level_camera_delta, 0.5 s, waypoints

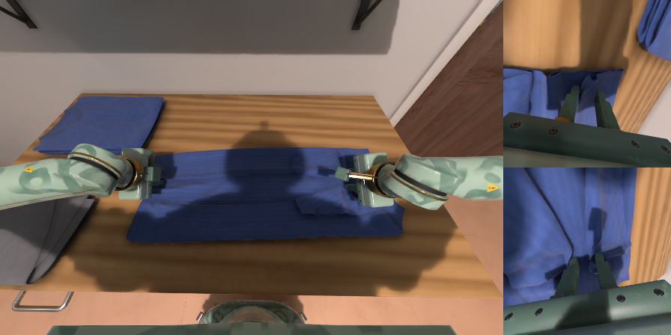R 263 418 261, 0 85 53, -9 -53 84, 27. L -258 423 277, 0 85 52, 1 -52 85, 27. Base. Head 0 54. Camera 1208, 0 81 58, 100 0 0

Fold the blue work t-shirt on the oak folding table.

R506458493485507503511 L497462488488500500512 B500500500 E500499
